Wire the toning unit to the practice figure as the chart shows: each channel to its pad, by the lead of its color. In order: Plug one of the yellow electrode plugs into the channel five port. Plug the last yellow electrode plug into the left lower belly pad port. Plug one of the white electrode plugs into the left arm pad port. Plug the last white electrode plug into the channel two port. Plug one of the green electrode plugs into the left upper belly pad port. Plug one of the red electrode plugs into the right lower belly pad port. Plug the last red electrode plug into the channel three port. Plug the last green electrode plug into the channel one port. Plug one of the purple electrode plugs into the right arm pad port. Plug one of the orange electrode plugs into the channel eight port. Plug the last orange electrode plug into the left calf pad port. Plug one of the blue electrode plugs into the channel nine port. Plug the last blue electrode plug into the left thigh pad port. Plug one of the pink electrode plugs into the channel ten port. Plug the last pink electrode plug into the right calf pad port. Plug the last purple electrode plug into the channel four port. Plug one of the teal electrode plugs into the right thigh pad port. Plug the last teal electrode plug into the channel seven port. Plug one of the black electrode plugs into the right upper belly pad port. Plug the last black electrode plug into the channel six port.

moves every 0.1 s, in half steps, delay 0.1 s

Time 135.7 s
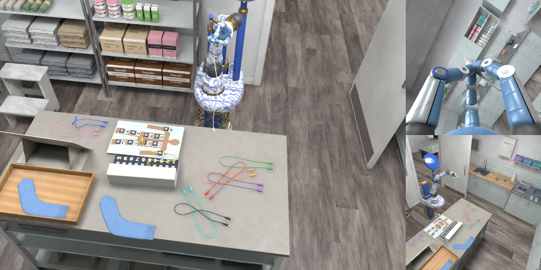C550 R517742592458483411493598484001t500495642i510501644m491501644e526806706

hold
hold
hold
hold
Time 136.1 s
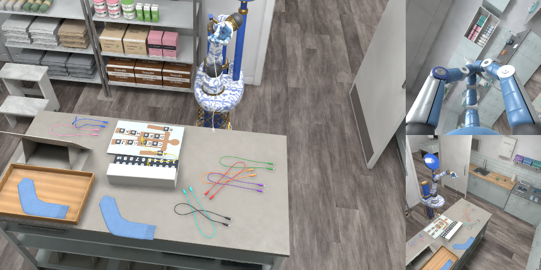C550 R517742592458483411493598484001t500495642i510501644m491501644e526806706

hold
R500540500
R500582502
R499596506
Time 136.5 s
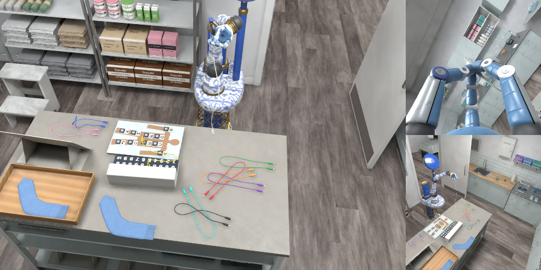C550 R517751592458482411492598484001t500495642i510501644m491501644e524806713

R498602502
R500604500
R500604502
R498602502
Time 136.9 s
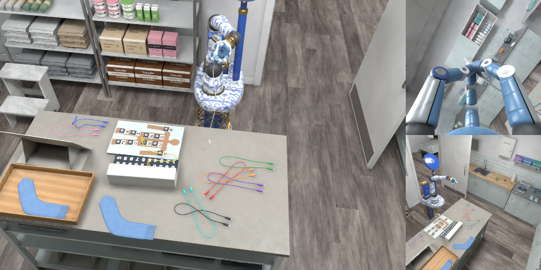C550 R517774593458481411492598483001t500495642i510501644m491501644e521806723

R498596502502502498500
R500558500
R500518500
hold
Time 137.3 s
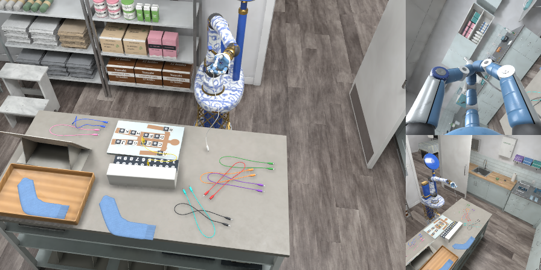C550 R517787593458482411492598483001t500495642i510501644m491501644e521806725

R500498500502500500500
hold
R500500500
hold
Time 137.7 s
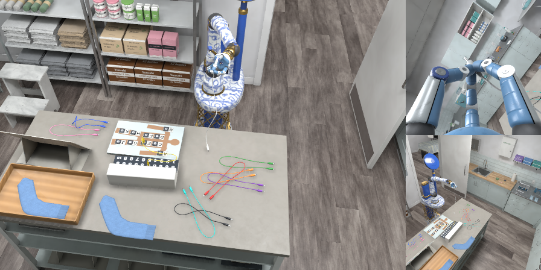C550 R518787593458482411492598484001t500495642i510501644m491501644e521806725

hold
hold
hold
hold
